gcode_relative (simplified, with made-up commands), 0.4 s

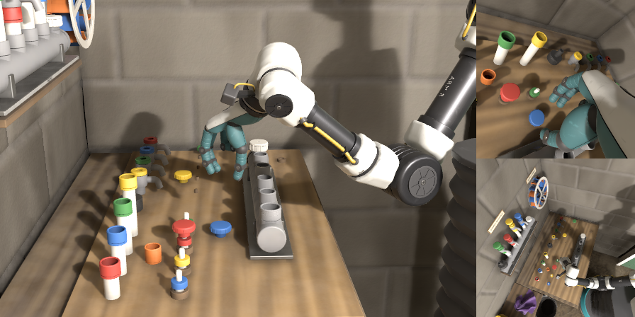R 498 -310 168, 0 0 -100, 50 -87 0, 41, tips 15 19 125, 24 75 125, 6 75 126, -10 40 66, -22 39 60. Base. Camera 834 671 552, -33 -89 -33, -94 35 0

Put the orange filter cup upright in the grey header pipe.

G91 G1 X0.0 Y0.2 Z0.1
M100 (base) 49.6 0.6 4.1
